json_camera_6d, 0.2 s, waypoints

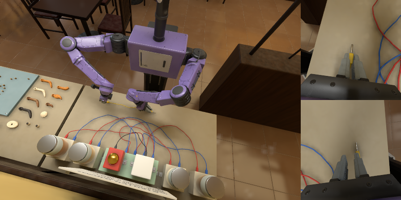R -341 3 1024, -35 39 85, 17 -86 47, 21. L -5 79 1052, 53 54 65, -27 84 -47, 12. Base. Camera 993, 5 -47 -88
{"right": {"position": [-0.341, 0.003, 1.024], "rotation": [-0.920, -0.313, -0.234, 0.174, -0.865, 0.471], "gripper": 0.021}, "left": {"position": [-0.005, 0.079, 1.052], "rotation": [0.802, -0.076, -0.592, -0.268, 0.840, -0.471], "gripper": 0.012}, "base": [0.000, 0.000, 0.000]}

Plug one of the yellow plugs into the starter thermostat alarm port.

{"right": {"position": [-0.327, 0.001, 1.036], "rotation": [-0.826, -0.408, -0.390, 0.201, -0.858, 0.472], "gripper": 0.021}, "left": {"position": [-0.006, 0.071, 1.036], "rotation": [0.893, 0.034, -0.450, -0.268, 0.841, -0.469], "gripper": 0.000}, "base": [0.000, 0.000, 0.000]}
